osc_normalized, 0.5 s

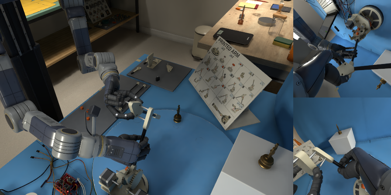R 660 -169 238, 6 85 -52, 100 -8 -3, 4, tips 15 36 124, 20 54 125, 4 56 125, -13 57 121, -27 52 109. L 606 -124 311, 100 -7 -4, 8 95 31, 38, tips 15 -18 124, 24 -71 125, 7 -71 125, -10 -43 56, -22 -42 51. Base. Camera 901 -576 816, -37 67 -65, 88 48 -1

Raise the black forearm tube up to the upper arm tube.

[0.000, 0.000, 0.000, 0.000, 0.000, 0.000, 1.00, 0.000, 0.000, 0.000, 0.000, 0.000, 0.000, 0.000, 0.000, 0.000, 0.000, 0.000, 0.000, 0.000, 0.000, 0.000, 0.010, -0.009, -0.001, -0.013, -0.041, -0.030, 0.50, 0.000, 0.000, 0.000, 0.000, 0.000, 0.000, 0.000, 0.000, 0.000, 0.000, 0.000, 0.000, 0.000, 0.000, 0.000, 0.000, 0.000, 0.000]
